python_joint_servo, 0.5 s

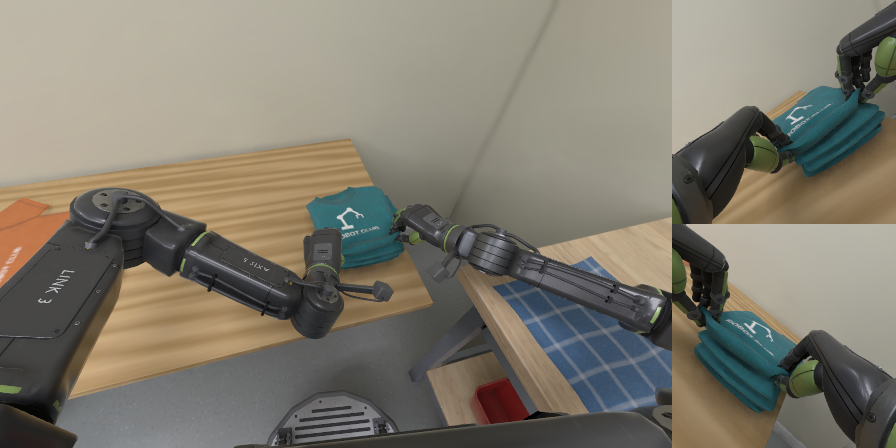R joints 31 66 -57 119 16 -22 54, 478 -185 89, 38 30 -88, 78 40 48, 3, tips 13 35 125, 18 53 126, 4 53 126, -13 47 122, -27 49 110. L joints 79 12 -117 118 3 -95 122, 439 -38 91, 47 -14 -87, -88 2 -47, 3, tips 15 -35 125, 21 -52 126, 4 -52 126, -13 -47 121, -28 -49 109. Torso joints 428. Base. Head -5 50. Camera 100 -9 593, 64 -6 -77, -9 -100 0
right.servo_j([0.533, 1.144, -0.986, 2.070, 0.283, -0.383, 0.941])
right.gripper.move(0.003)
right.move_thumb(0.013, 0.035, 0.125)
right.move_index(0.018, 0.053, 0.126)
right.move_middle(0.004, 0.053, 0.126)
right.move_ring(-0.013, 0.047, 0.122)
right.move_little(-0.027, 0.049, 0.110)
left.servo_j([1.377, 0.203, -2.044, 2.059, 0.061, -1.662, 2.123])
left.gripper.move(0.003)
left.move_thumb(0.015, -0.035, 0.125)
left.move_index(0.021, -0.052, 0.126)
left.move_middle(0.004, -0.052, 0.126)
left.move_ring(-0.013, -0.047, 0.121)
left.move_little(-0.028, -0.049, 0.109)
torso.move(0.428)
base.move(0.000, 0.000, 0.000)
head.move(-0.088, 0.872)

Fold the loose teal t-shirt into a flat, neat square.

right.servo_j([0.387, 1.126, -0.897, 2.071, 0.116, -0.354, 0.995])
right.gripper.move(0.000)
right.move_thumb(0.017, 0.059, 0.116)
right.move_index(0.019, 0.038, 0.120)
right.move_middle(0.005, 0.048, 0.123)
right.move_little(-0.027, 0.050, 0.109)
left.servo_j([1.286, 0.186, -2.036, 2.033, -0.030, -1.713, 2.055])
left.gripper.move(0.000)
left.move_thumb(0.017, -0.061, 0.116)
left.move_index(0.020, -0.037, 0.120)
left.move_middle(0.005, -0.045, 0.122)
left.move_ring(-0.013, -0.046, 0.121)
left.move_little(-0.027, -0.049, 0.109)
head.move(-0.090, 0.872)
